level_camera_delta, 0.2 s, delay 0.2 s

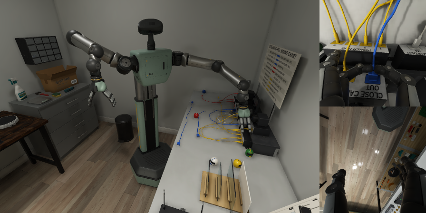R -369 418 851, 0 100 0, 100 0 8, 126, tips 0 -75 145, 23 74 147, 0 74 147, -23 74 147. L 628 673 952, 23 96 -12, 34 3 94, 0, tips 0 11 128, 23 -79 145, 0 -6 129, -23 -79 145. Base. Camera 764, -1 46 89, 100 2 0

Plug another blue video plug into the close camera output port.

R502500500i500500500m500500500r500500500 L498497499500500500525t500511501i500478486m500486501r500477485 B500500500
